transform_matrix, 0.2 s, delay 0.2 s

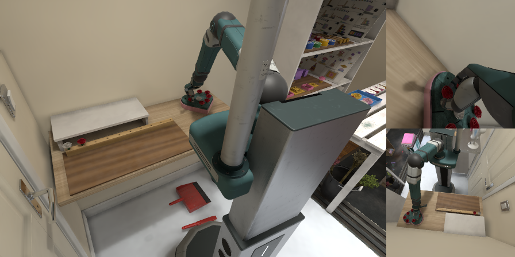R 711 -80 69, 2 -16 -99, 100 8 1, 17, tips 14 25 124, 15 70 125, 6 44 69. Base. Camera -331 417 734, 70 -36 -61, -41 -91 6
matrix: -0.076 0.997 0.019 0.711 0.984 0.078 -0.160 -0.080 -0.161 0.006 -0.987 0.069; gripper: 0.017; thumb: 0.014 0.025 0.124; index: 0.015 0.070 0.125; middle: 0.006 0.044 0.069
base: 0.000 0.000 0.000

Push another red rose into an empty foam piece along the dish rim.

gripper: 0.023; thumb: 0.014 0.021 0.124; index: 0.015 0.074 0.125; middle: 0.006 0.044 0.070
